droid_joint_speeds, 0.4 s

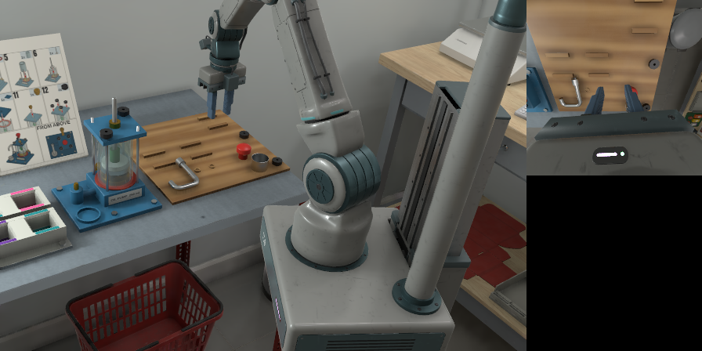R joints 55 31 -19 103 13 47 -23, 242 -470 977, 0 0 -100, -84 -54 0, 37. Torso joints 554. Base. Camera 406 967 1750, -17 -82 -55, -99 13 12

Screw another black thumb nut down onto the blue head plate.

[0.55, 0.30, 0.28, -0.26, -0.10, -0.09, -1.18, 0.66, 0.000, 0.000, 0.000, 0.000]
